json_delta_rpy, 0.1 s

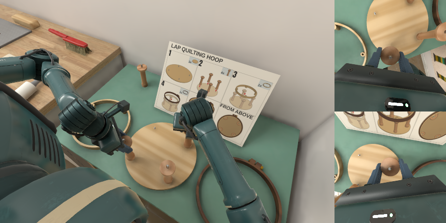R 435 -181 129, 32 14 -94, 39 -92 -1, 46. L 278 -24 145, 28 -17 -94, -55 -83 -1, 46. Base. Camera 121 -280 658, 52 31 -80, 50 -86 -1

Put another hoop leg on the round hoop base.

{"right": {"grip": 0.33}, "left": {"position": {"x": 0.7, "y": -0.5, "z": -3.0}, "grip": 0.33}}
